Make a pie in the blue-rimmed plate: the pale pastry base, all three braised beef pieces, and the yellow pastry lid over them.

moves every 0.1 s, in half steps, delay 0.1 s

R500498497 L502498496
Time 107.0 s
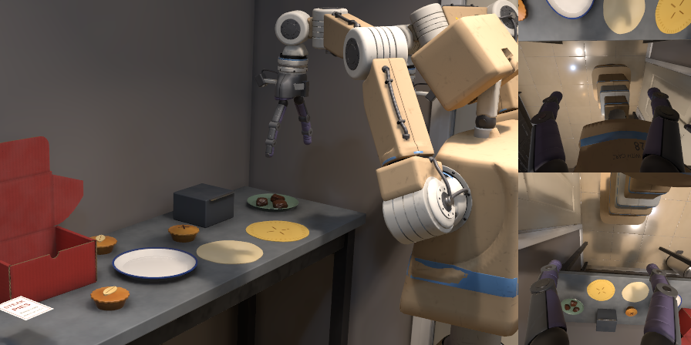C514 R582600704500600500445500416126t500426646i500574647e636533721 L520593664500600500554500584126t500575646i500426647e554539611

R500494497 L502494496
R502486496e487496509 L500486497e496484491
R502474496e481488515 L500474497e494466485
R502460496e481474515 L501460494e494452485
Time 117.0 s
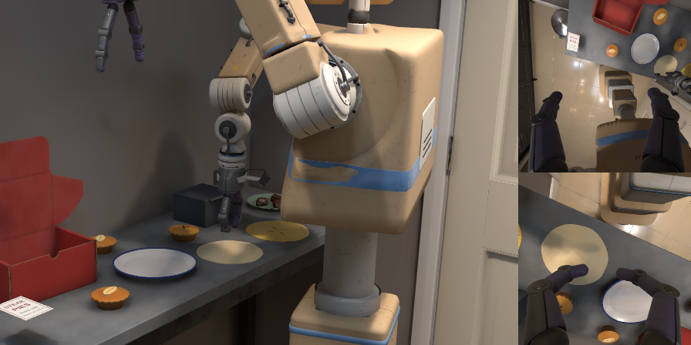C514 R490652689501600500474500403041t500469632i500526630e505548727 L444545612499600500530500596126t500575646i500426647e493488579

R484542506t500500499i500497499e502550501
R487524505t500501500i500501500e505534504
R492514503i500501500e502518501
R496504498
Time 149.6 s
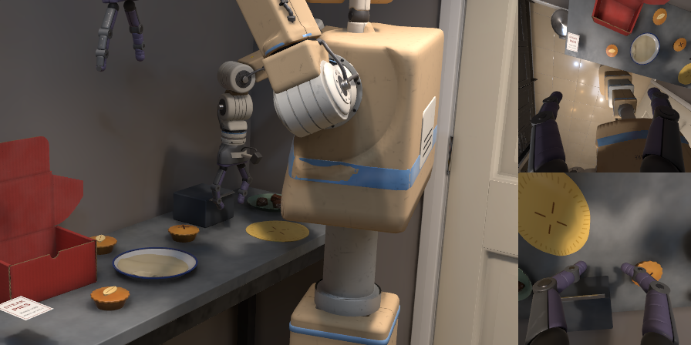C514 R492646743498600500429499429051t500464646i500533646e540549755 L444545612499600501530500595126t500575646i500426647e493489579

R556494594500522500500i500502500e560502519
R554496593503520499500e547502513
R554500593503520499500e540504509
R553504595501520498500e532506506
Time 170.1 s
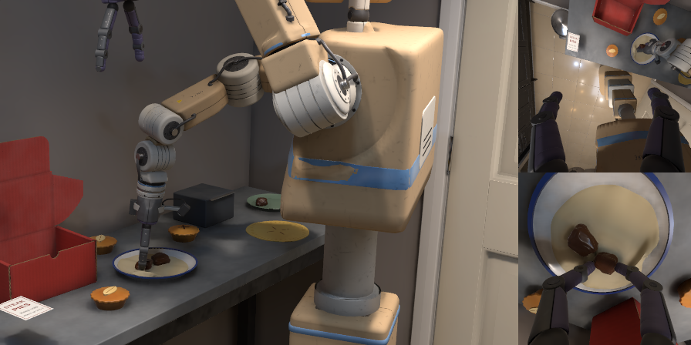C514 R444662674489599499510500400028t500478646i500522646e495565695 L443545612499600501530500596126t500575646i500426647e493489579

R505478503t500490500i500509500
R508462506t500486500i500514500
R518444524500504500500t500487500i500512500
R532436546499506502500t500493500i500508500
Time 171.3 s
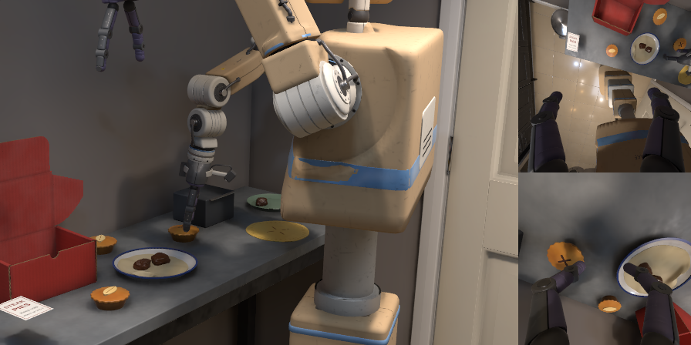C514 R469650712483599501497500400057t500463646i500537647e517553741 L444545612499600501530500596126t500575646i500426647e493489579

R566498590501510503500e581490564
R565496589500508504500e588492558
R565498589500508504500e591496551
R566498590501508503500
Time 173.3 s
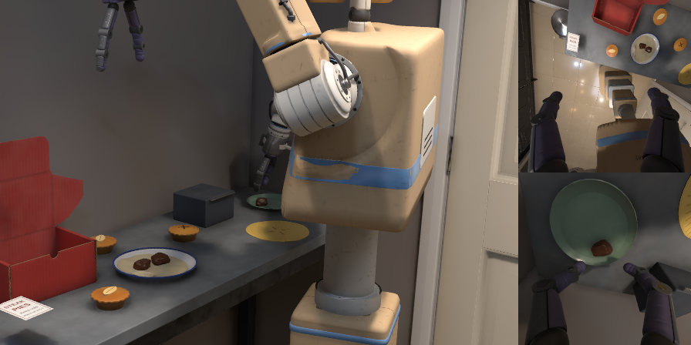C514 R509653800474596507470499405057t500463646i500537647e560555760 L444545612499600500530500595126t500575646i500426647e492489579

R505502503
hold
hold
hold
R502510496
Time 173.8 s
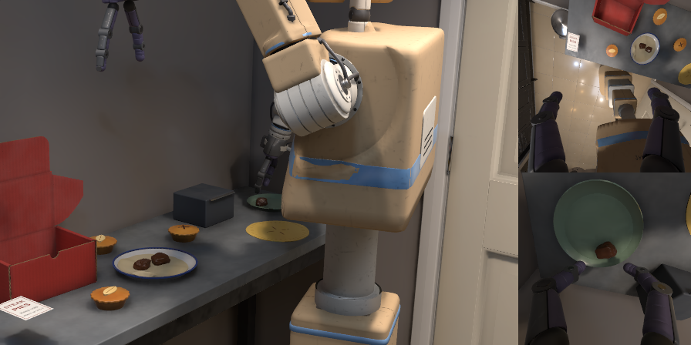C514 R509653801474596508470499405057t500463646i500537647e560555760 L444545612499600500530500595126t500575646i500426647e492489579

R500524496
R501534494
R503534495
R502526496
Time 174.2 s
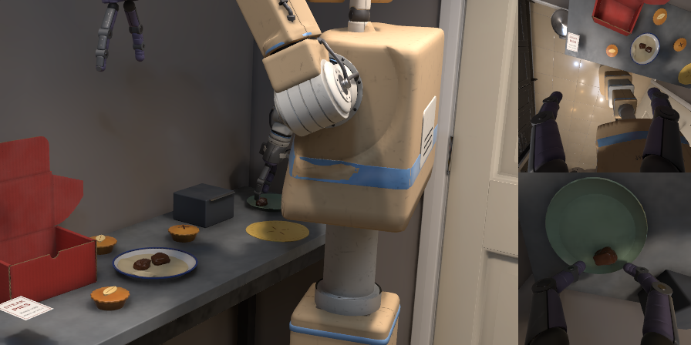C514 R509660801474596507470499405057t500463646i500537647e557559759 L444545612499600500530500595126t500575646i500426647e492489579

R502516496
hold
R502498496
hold
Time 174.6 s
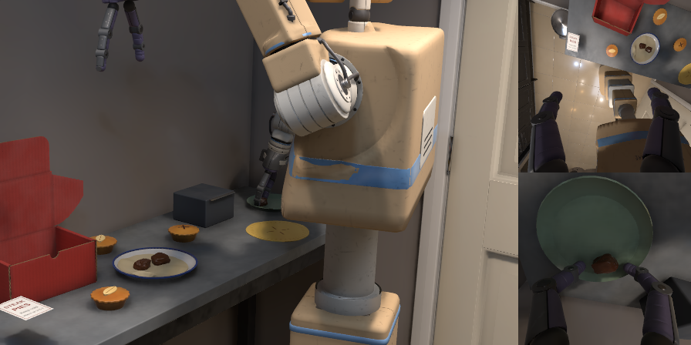C514 R509663801474596508470499405057t500463646i500536646e556561759 L444545612499600500530500595126t500575646i500426647e492489579

hold
R502498496t500506500i500494500
Rt500512500i500488500
Rt500512500i500488500
Rt500511500i500488500
Rt500502499i500496499
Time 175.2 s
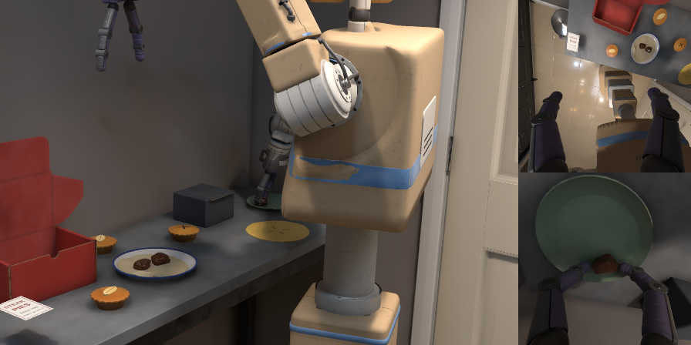C514 R509663801474596508470499405036t500474646i500526647e556561758 L444545612499600500530500595126t500575646i500426647e492489579

R503494497t500503499i500496499
R503478497t500503499i500496499
R502460496
R498450490
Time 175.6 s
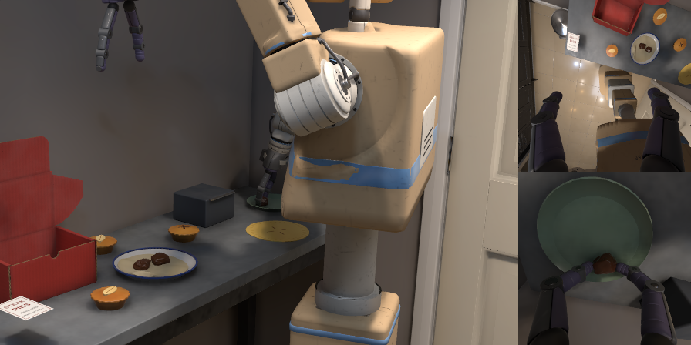C514 R509661801474596508470500405031t500476645i500524646e558559759 L444545612499600500530500595126t500575646i500426647e493489579

R496450485
R494462484
R496476485
hold
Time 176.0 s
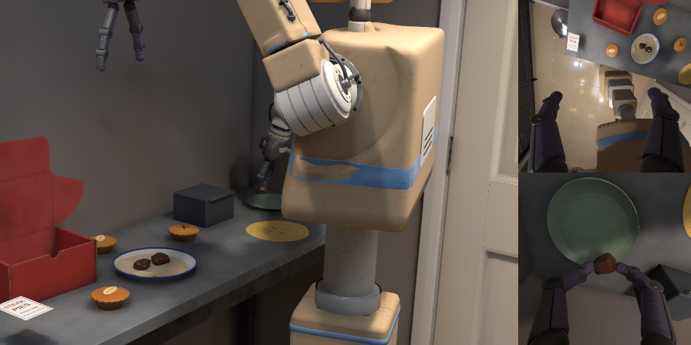C514 R508653799474596508470500405030t500477645i500523646e561555760 L444545612499600500530500596126t500575646i500426647e492489579

R501494494
hold
hold
R496490480
R488486459500502500500
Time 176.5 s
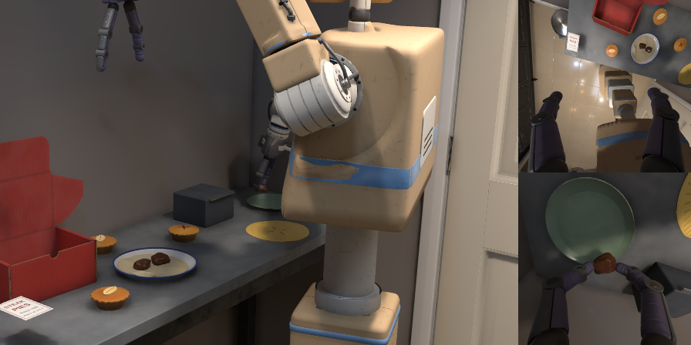C514 R508652798474596508470500405030t500477645i500523646e562554760 L444545612499600500530500595126t500575646i500426647e492489579

R486486430
R487488408499504497500
R490490392497504497500
R491494386497504497500
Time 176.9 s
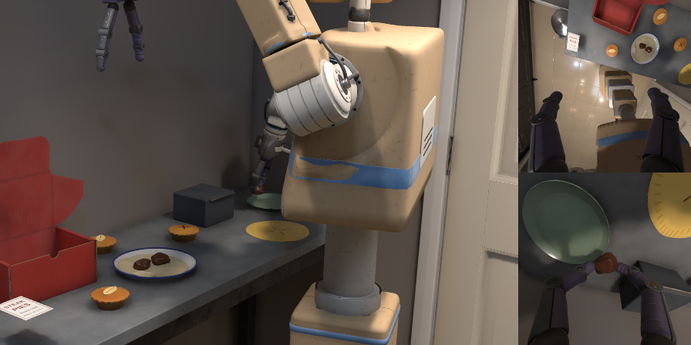C514 R505650783475596508468500405029t500477645i500523646e566553760 L444545612499600500530500596126t500575646i500426647e492489579

R490498383497504497500
R483498384497504497500
R475496387497504497500
R467496390e434498496
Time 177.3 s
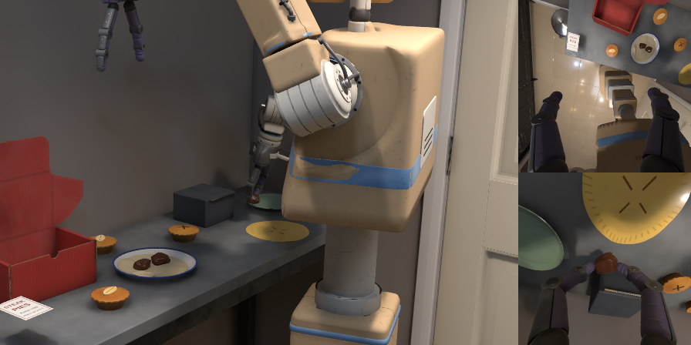C514 R502650760477597508465500406029t500477645i500523646e562554760 L444545612499600500530500596126t500575646i500426647e492489579

R458496390497504497500
R453496392497506497500
R447498394497506497500
R445498395497504497500
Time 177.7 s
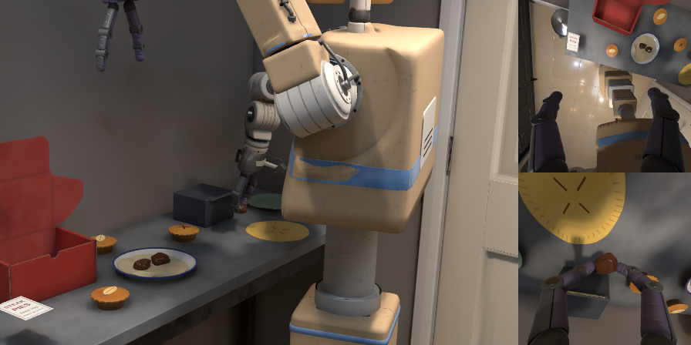C514 R493650738480598507462499407029t500477645i500523646e543554756 L444545612499600500530500596126t500575646i500426647e493489579

R443496399497504497500
R443496399499504497500e393506440
R441496398499504497500e396502430
R441496398499504497500
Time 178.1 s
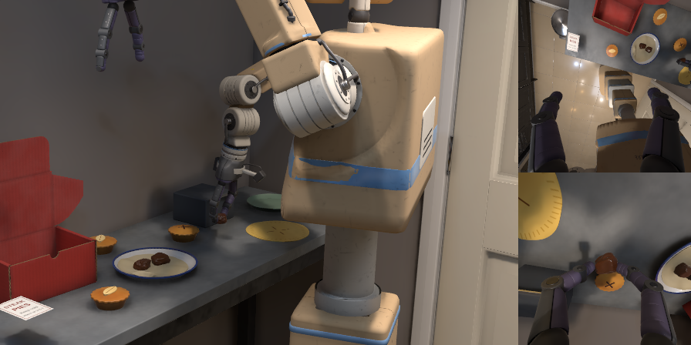C514 R480650717482598507459499409029t500477645i500523646e521555745 L444545612499600500530500595126t500575646i500426647e493489579

R445496400497504497500
R447496396497504497500
R447496399499504497500
R449496400498504499500
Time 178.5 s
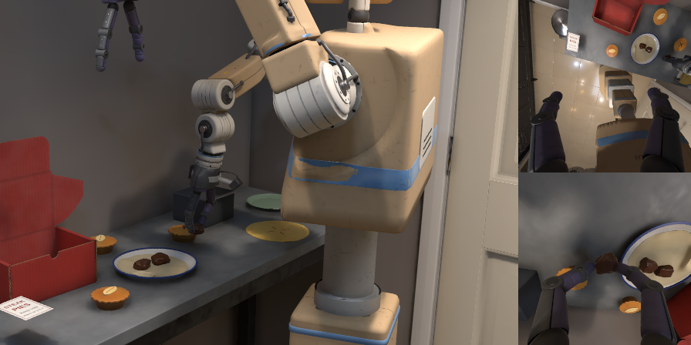C514 R469650697485599506457499410029t500477645i500523646e506557728 L444545612499600500530500595126t500575646i500426647e493489579

R450496398498504499500
R453500401498504499500e452502394
R463516422499504497500e467512408
R473532444
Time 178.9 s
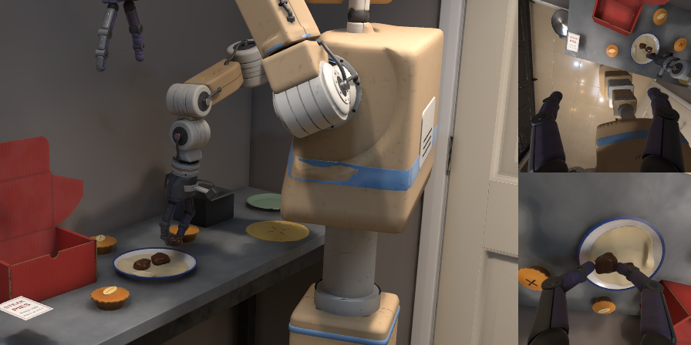C514 R459651677487599506454499411029t500477645i500523646e497558708 L443545612499600500530500595126t500575646i500426647e493489579

R487544470500502500500
R497546492500502500500
R502536501
R504522502
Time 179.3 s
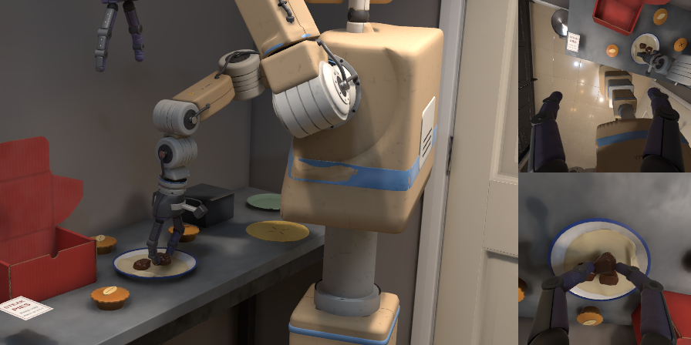C514 R456660671489599506452500412029t500477645i500523646e496565701 L443545612499600501530500595126t500575646i500426647e493489579

R502508501
hold
hold
hold
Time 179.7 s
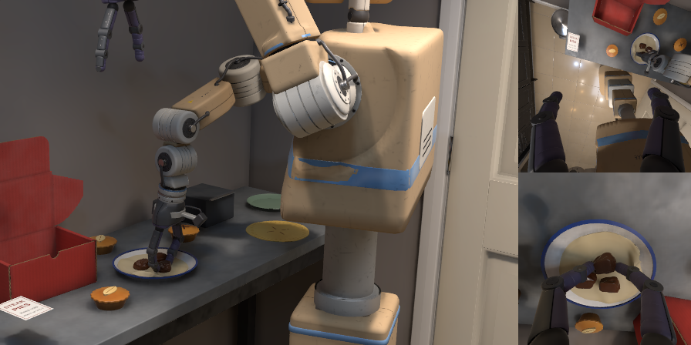C514 R456662671489599506453500412029t500477645i500523646e496566701 L443545612499600501530500596126t500575646i500426647e493489579

hold
R504498502
R505498504
hold
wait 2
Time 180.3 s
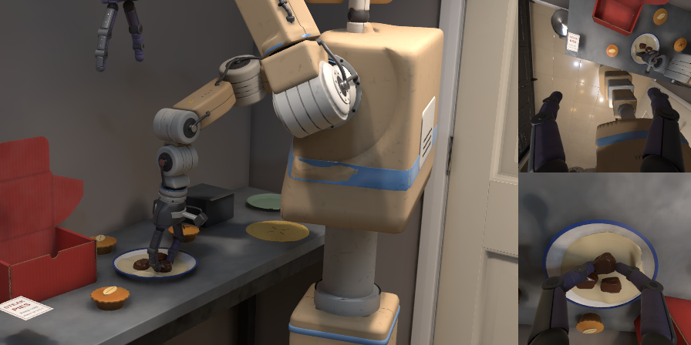C514 R456662672489599506453499412029t500477645i500523646e496566701 L444545612499600501530500595126t500575646i500426647e493489579

Rt500500501i500499499
R503492499t500494500i500505500
R503480499t500487500i500512500
R503466499t500486500i500514501
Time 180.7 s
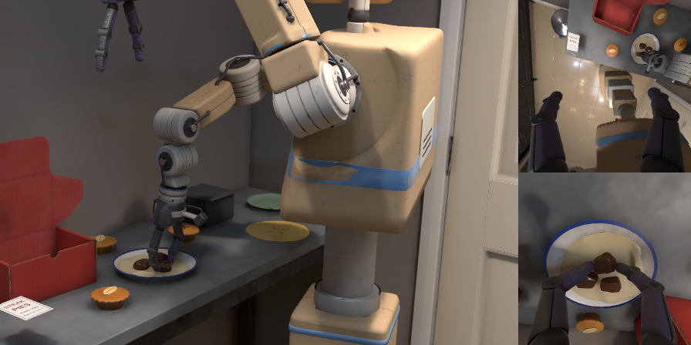C514 R456661672488599506453499412039t500471646i500527646e496565702 L443545612499600501530500595126t500575646i500426647e493489579

R503456499i500511500
R503454499
R503464499
R503476499
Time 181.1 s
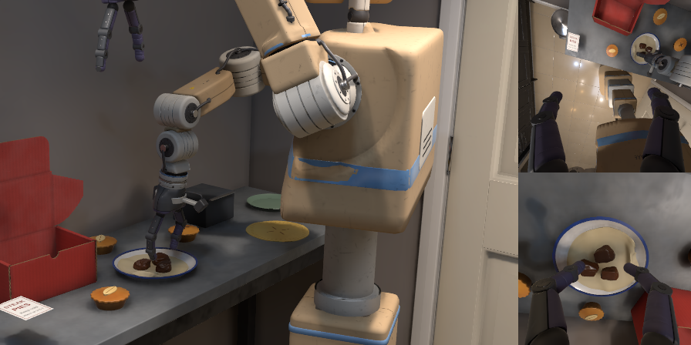C514 R456653672488599506453499412059t500462646i500538646e496560704 L444545612499600501530500595126t500575646i500426647e493489579

R503486499
hold
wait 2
Rt500498501i500502501
Rt500489502i500510502
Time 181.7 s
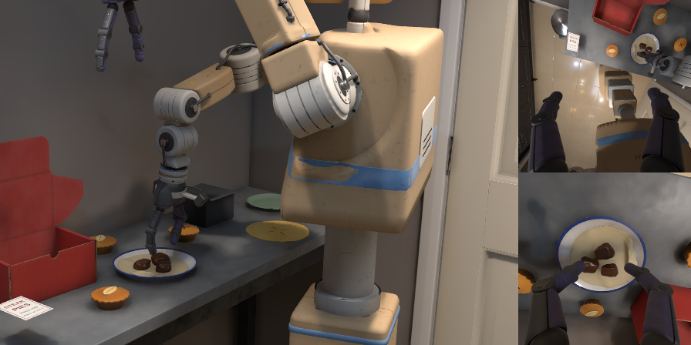C514 R456652672489599506453499412061t500461646i500538647e496560704 L443545612499600501530500595126t500575646i500426647e493489579

Rt500477503i500523503
Rt500472500i500527500
Rt500474497i500526498
Rt500486497
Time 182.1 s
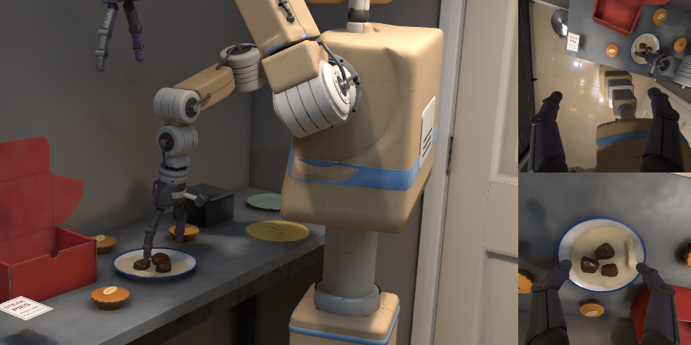C514 R456652672489599506453500412116t500432648i500565648e496560704 L443545612499600501530500595126t500575646i500426647e493489579

Rt500493498
Ri500503499
hold
hold
